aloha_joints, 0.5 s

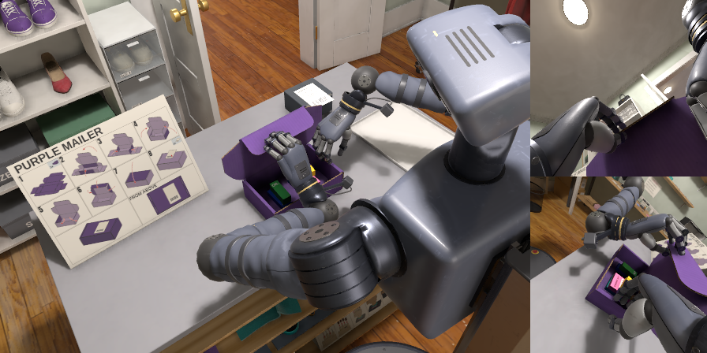R joints 50 36 -55 87 90 -75 -58, 516 -114 83, 1 2 -100, -9 100 2, 27, tips 15 27 123, 21 69 125, 4 70 124, -13 69 122, -28 72 109. L joints 50 21 -100 95 -74 -99 106, 553 41 196, 99 9 -5, -5 -1 -100, 3, tips 15 -39 124, 22 -57 126, 4 -57 126, -13 -56 123, -27 -51 109. Torso joints 776. Base. Camera -218 448 988, 62 -29 -73, -50 -86 -8
[0.866, 0.366, -1.738, 1.650, -1.295, -1.730, 1.843, 0.03, 0.015, -0.039, 0.124, 0.022, -0.057, 0.126, 0.004, -0.057, 0.126, -0.013, -0.056, 0.123, -0.027, -0.051, 0.109, 0.881, 0.627, -0.956, 1.524, 1.566, -1.304, -1.014, 0.28, 0.015, 0.027, 0.123, 0.021, 0.069, 0.125, 0.004, 0.070, 0.124, -0.013, 0.069, 0.122, -0.028, 0.072, 0.109, 0.776, 0.000, 0.000, 0.000]

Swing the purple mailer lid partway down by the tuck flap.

[0.864, 0.367, -1.738, 1.645, -1.282, -1.721, 1.849, 0.31, 0.015, -0.026, 0.124, 0.021, -0.073, 0.125, 0.004, -0.072, 0.125, -0.013, -0.072, 0.121, -0.028, -0.070, 0.109, 0.877, 0.622, -0.968, 1.506, 1.554, -1.309, -1.015, 0.23, 0.015, 0.025, 0.125, 0.021, 0.069, 0.125, 0.004, 0.069, 0.125, -0.013, 0.069, 0.122, -0.027, 0.071, 0.109, 0.776, 0.000, 0.000, 0.000]
